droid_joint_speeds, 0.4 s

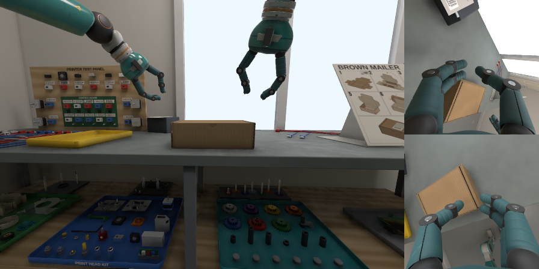R joints 139 68 -85 103 -89 77 2, 600 -124 955, 43 9 -90, -36 -90 -26, 29, tips 0 -23 145, 12 23 147, -12 23 147. L joints 134 70 -97 73 -57 41 -32, 754 180 968, 57 -50 -65, 31 -60 74, 14, tips 0 15 143, 12 -16 145, -12 -17 145. Torso joints 315. Base. Head 2 8. Camera 180 3 896, 99 3 -14, 3 -100 0

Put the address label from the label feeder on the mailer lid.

[0.00, -0.16, 0.02, -0.42, 0.18, 0.20, -1.25, 0.77, 0.000, 0.000, 0.000, 0.000, 0.000, 0.000, 0.000, 0.000, 0.000, -0.25, 0.20, 0.04, 0.01, 0.39, -0.57, 0.21, 0.81, 0.000, 0.000, 0.000, 0.000, 0.000, 0.000, 0.000, 0.002, 0.000, 0.002, 0.000, 0.000, 0.000, 0.00, 0.00]
